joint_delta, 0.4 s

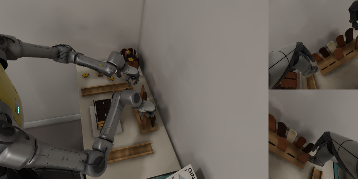R joints 37 18 -38 90 6 -85 57, 714 -127 168, 0 0 -100, 98 -20 0, 9, tips 16 32 134, 16 69 135, 7 47 81, -11 44 71. L joints 46 29 -49 91 28 -72 47, 734 106 193, 0 0 -100, -98 20 0, 9, tips 16 -33 135, 17 -68 136, 7 -47 80, -11 -43 71. Torso joints 928. Base. Camera 314 -623 1105, 34 56 -75, 90 -44 8

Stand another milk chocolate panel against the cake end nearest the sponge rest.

R490499483471492539514496t500503501i500497501m500500499r500500500 L499500500499500501500501t500500500i500500500m500500500r500500500 B500500500
